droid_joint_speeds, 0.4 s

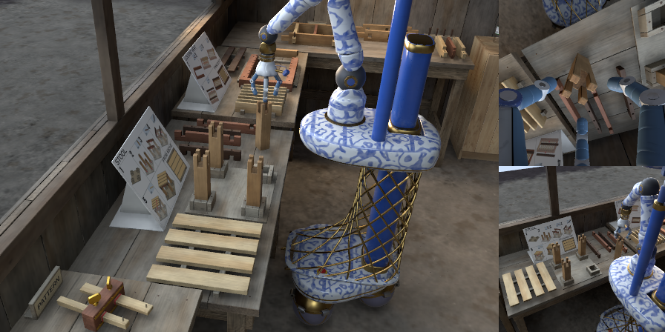R joints 0 11 -18 127 6 42 -58, 389 -94 997, 0 1 -100, 80 60 0, 78, tips 0 -47 146, 40 24 146, -40 24 146. Torso joints 579. Base. Camera 170 1790 1816, 12 -84 -53, -99 -16 3

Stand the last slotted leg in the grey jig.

[0.05, 0.05, -0.01, 0.00, 0.01, -0.04, -0.10, 0.45, 0.000, 0.000, 0.000, 0.000, 0.000, 0.000, 0.000, 0.000, 0.000, 0.000, 0.000, 0.000, 0.000]
